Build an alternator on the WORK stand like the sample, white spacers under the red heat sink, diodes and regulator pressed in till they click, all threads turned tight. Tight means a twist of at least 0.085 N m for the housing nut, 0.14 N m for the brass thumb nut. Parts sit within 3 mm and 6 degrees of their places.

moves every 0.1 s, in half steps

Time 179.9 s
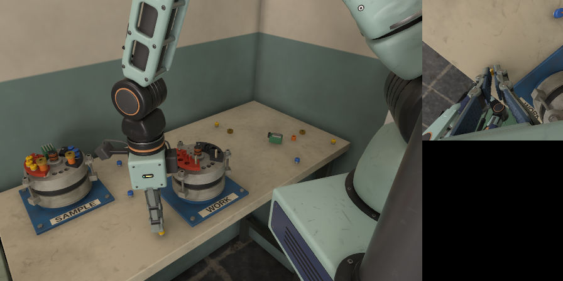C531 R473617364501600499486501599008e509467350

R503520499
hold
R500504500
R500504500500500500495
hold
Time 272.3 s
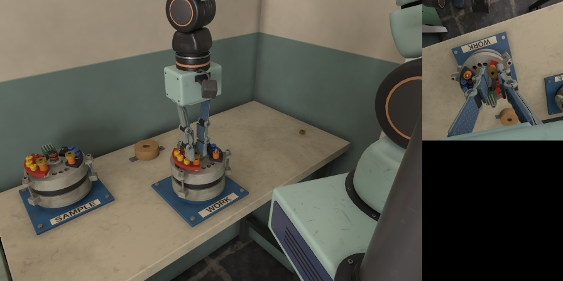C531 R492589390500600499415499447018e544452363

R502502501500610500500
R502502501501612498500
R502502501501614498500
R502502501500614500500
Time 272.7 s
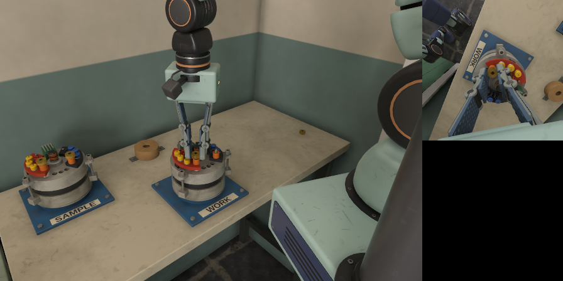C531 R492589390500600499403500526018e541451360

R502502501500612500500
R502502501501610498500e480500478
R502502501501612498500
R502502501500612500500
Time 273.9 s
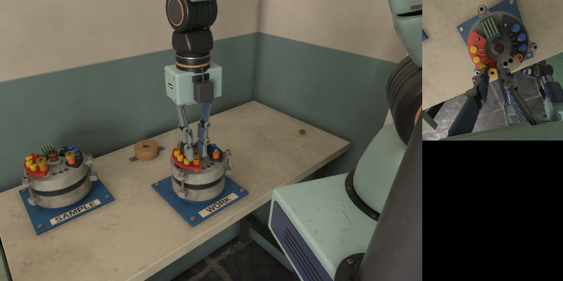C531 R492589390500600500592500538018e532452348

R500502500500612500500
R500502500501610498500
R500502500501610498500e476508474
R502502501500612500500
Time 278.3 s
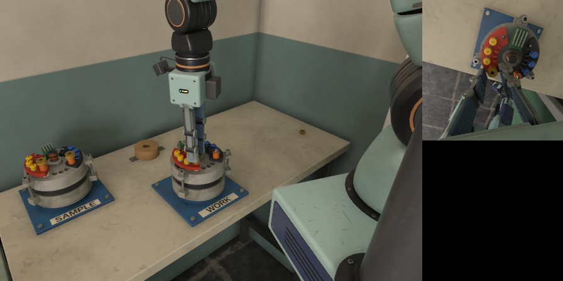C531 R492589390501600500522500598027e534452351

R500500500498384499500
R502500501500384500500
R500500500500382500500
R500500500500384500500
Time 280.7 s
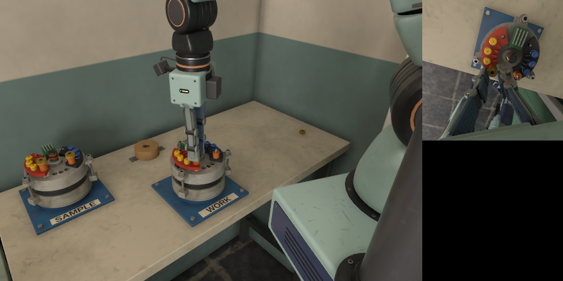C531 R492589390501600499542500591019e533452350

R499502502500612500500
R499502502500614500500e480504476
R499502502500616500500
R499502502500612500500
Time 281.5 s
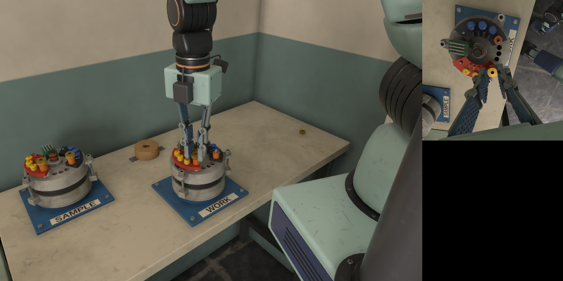C531 R492589390500600499585499447019e525454341

R502500501501614498500
R502500501501614498500
R502500501501614498500e467518465
R502500501501614498500
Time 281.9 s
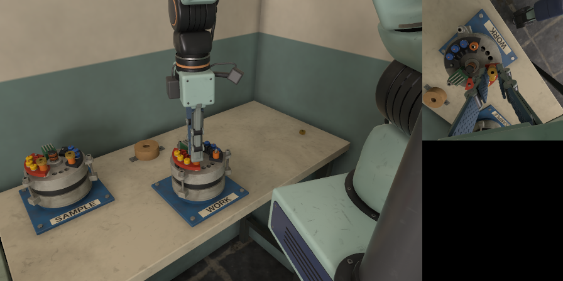C531 R492589391500600500516500401019e520457334

R502500501501612498500
R503500499500614500500
R502500501500614500500e463530461
R500500500501606498500
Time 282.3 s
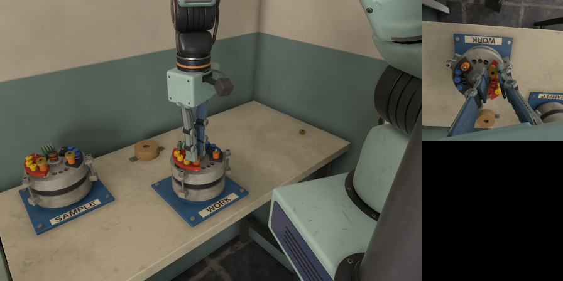C531 R492589391500600500438500421019e513461327

R499500502501592498500
R499502502500556500500
hold
hold
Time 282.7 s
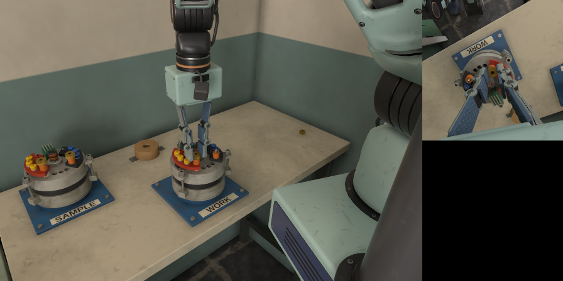C531 R492589391501600500411501454019e509465323

hold
R501500498500520500500e488512485
R501500498500538500510e473530471
R500500500501530498507
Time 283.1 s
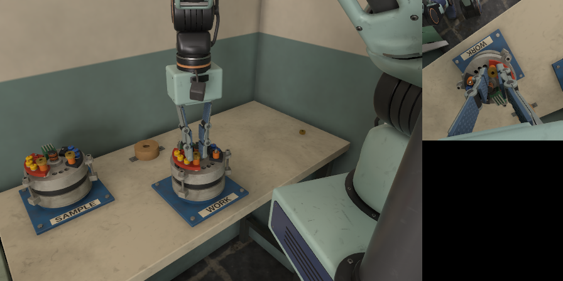C531 R492589391500600500406500466019e506468320

R500500500501512498500
hold
hold
hold
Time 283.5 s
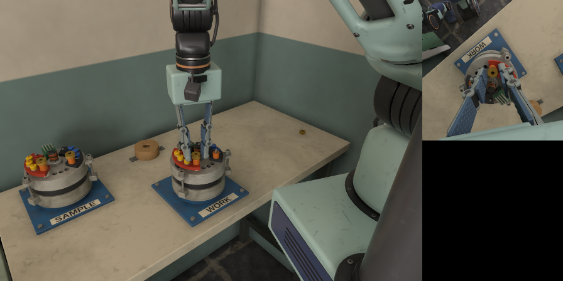C531 R492589391501600501404501471026e505469319

R500486500e495508485
R504470505500496500500e494510480
R523468524500482500500e505494508
R548480548500464500507e514478546
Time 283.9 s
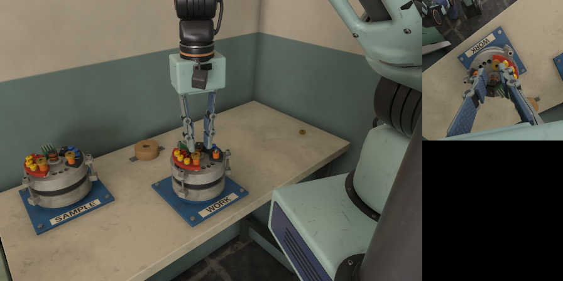C531 R496584394501600501407501463026e505470317

R568500568500448500500e515474578
R577518576500438500500e512480597
R578526579500434500500
R580530580500432500500
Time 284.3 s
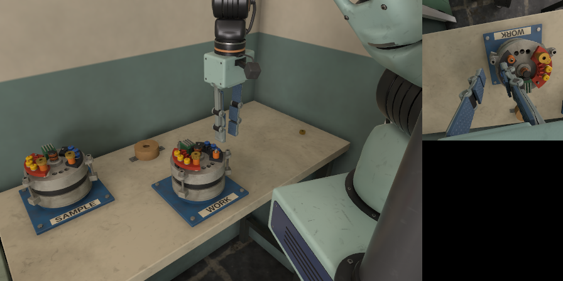C531 R512587411500600500433500425033e508465337

R578530579500432500500
R580530580501432498500
R580528580503432499500
R579530577502432501500
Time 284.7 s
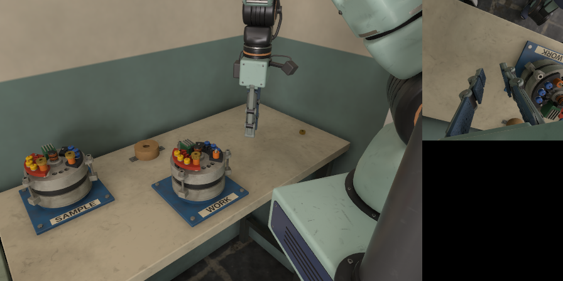C531 R529594428501600499478499402033e514466360

R581530579502434501500
R581530581503434499500e538526590
R578528579503434499500
R579530577500432500500
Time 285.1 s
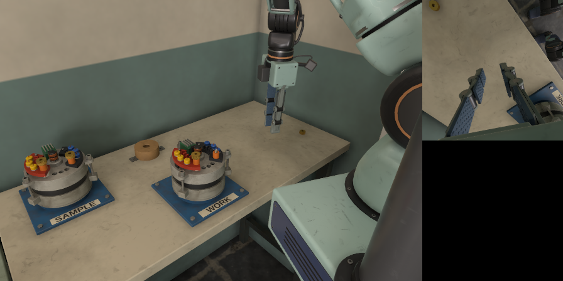C531 R546601445501600499527499404033e523472381

R581530579500432500500
R580530580502432501500
R578530579502432501500
R579528577503434499500
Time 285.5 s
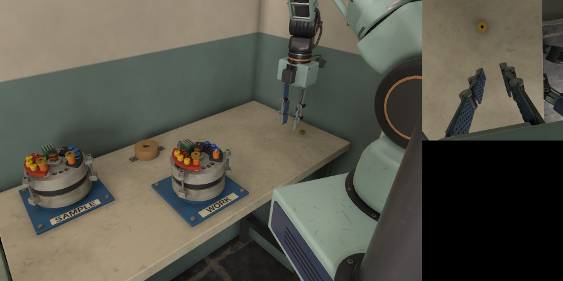C531 R563608462500600498571499429033e536480398

R576528575503438499500
R568526568502442501500
R551520551502456501500e543538536
R530512531503474499500
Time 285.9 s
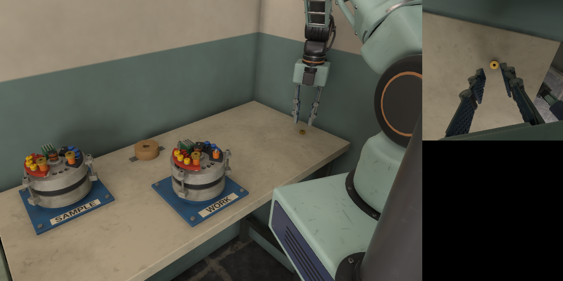C531 R576613475500600498592500460033e549490409

R512504515503486499500
hold
hold
hold
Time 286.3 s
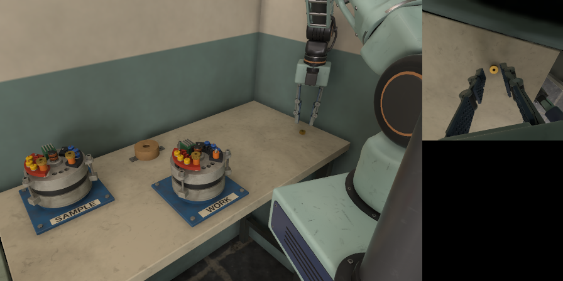C531 R577614476500600499593500464033e551491410

hold
hold
R499508497
R499516494500502500500
R498530492
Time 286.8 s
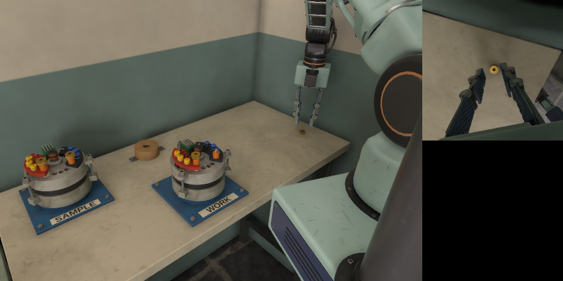C531 R576615475500600499593500463033e550491410

R498538492500502500500
R500534493
R499522497
hold
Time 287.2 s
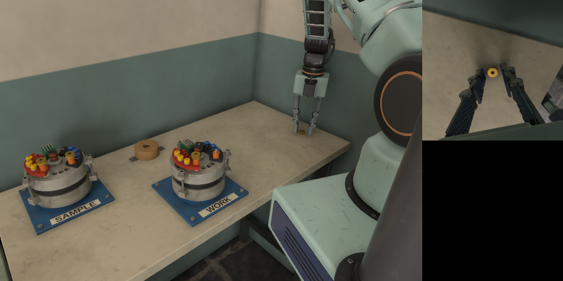C531 R576622474500600499593500462033e551494412

hold
R500500500500500500467
hold
hold
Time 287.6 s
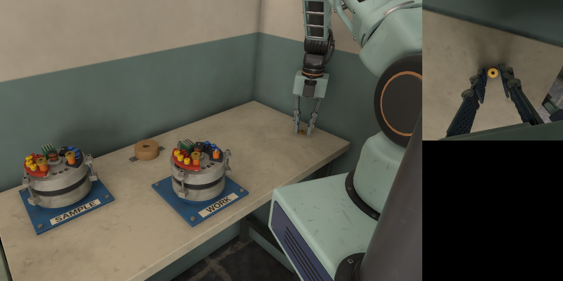C531 R576622474500600499593500462022e550495412

hold
hold
hold
hold
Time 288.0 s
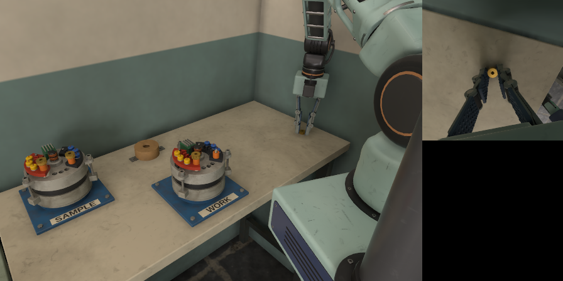C531 R576622474500600499593500462019e550495412

hold
R500484500
R496468495500494500500
R478462479500468500500
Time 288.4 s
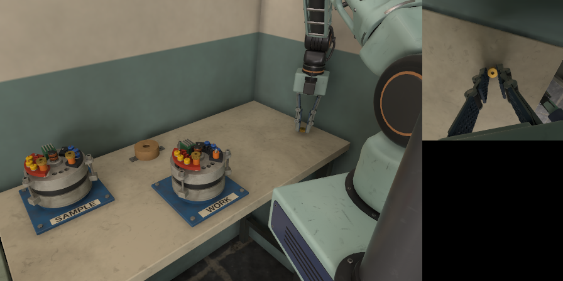C531 R576619474500600499593500464019e550492411

R461468461500438500500
R452472452500422500500
R450474448498416499500
R450478448498414499500
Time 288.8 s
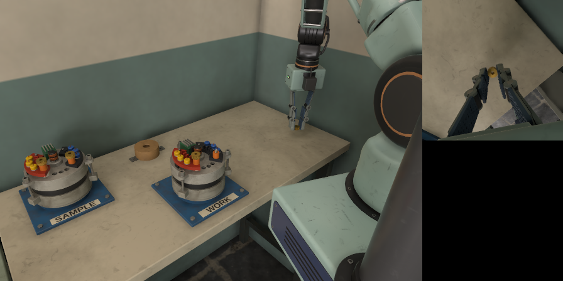C531 R566612464500600500599500517019e550480403

R449478449498414499500
R450478448497414501500e500458462
R447478448499414502500e500462462
R449478449499416502500
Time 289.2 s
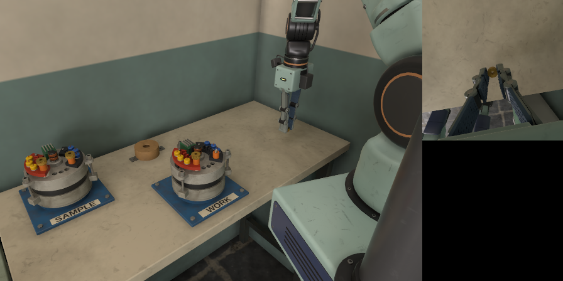C531 R555608453500600500568500573019e550471395

R450478448498414499500
R450478448498414499500
R449478449499416502500
R449478449499416502500
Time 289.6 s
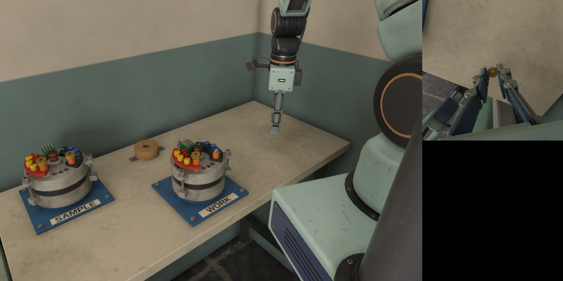C531 R544603442500600500511500599019e551463387

R449478449498414499500
R447478448498414499500
R449478449499414502500
R450478448499414502500
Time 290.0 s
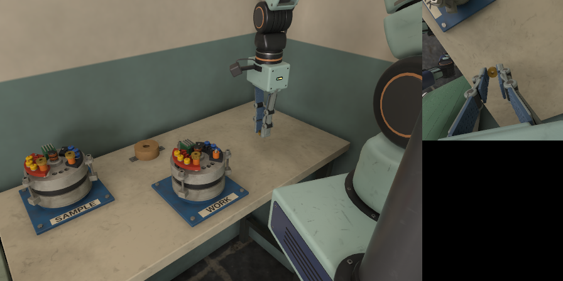C531 R533598430500600500448500586019e553458379

R450478448497414501500
R448478447498414499500
R449478449500414500500
R448478447499414502500
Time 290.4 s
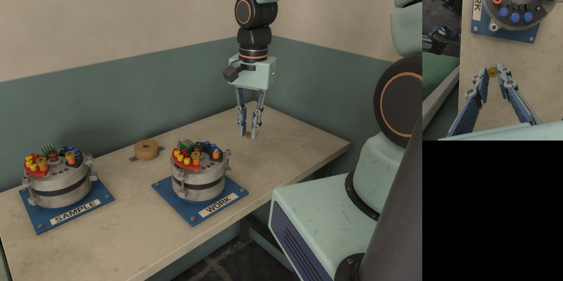C531 R522593419500600500407500537019e554454373

R447478448497414501500
R450478448497416501500e496488476
R449478449499416502500e497488475
R448478447499414502500
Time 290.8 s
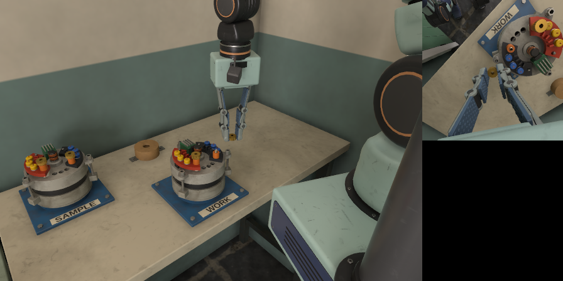C531 R511588408500600499404500474019e554451367

R452482452500420500500
R464498463500444500500
R479516480497472501500
R491516492497490501500
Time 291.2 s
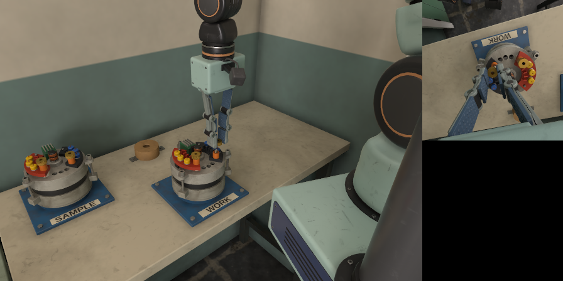C531 R503587399500600499423500436019e553451367

hold
R500498500502500501500
hold
R500500500
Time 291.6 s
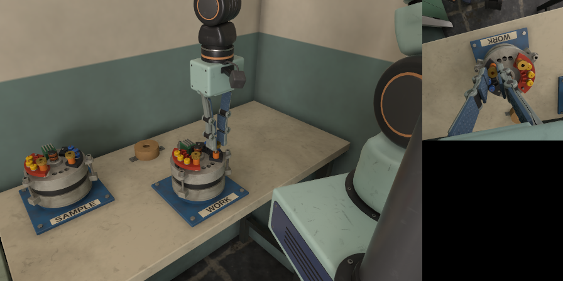C531 R503587399500600499424499435019e552451367

hold
R500506500
R499510502500502500500
R499512502
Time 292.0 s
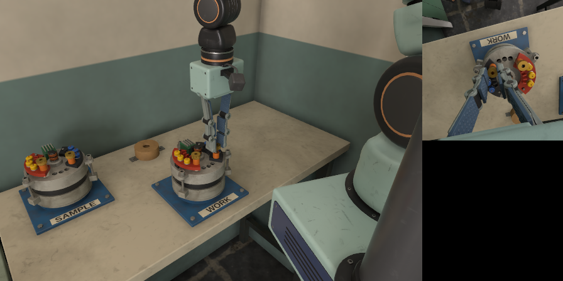C531 R503589399500600499423499436019e552452368

R500510500500508500500
R501506498500540500500
R502502501498574499500
R500502500498598499500
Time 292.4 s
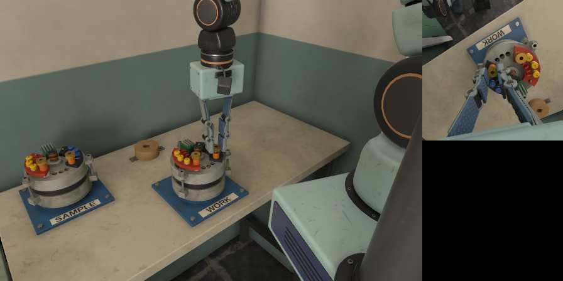C531 R503590399500600499405500468018e550452367

R501502498500610500500
R501502498500616500500
R500502500500618500500
R500502500500616500500
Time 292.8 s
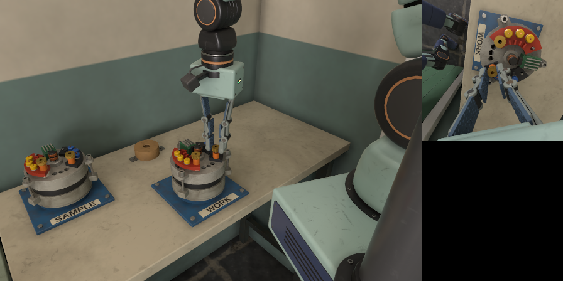C531 R503590399500600499414500551018e547451364

R500502500500616500500
R498502499500616500500e477500481
R498502499500614500500
R497502501500614500500
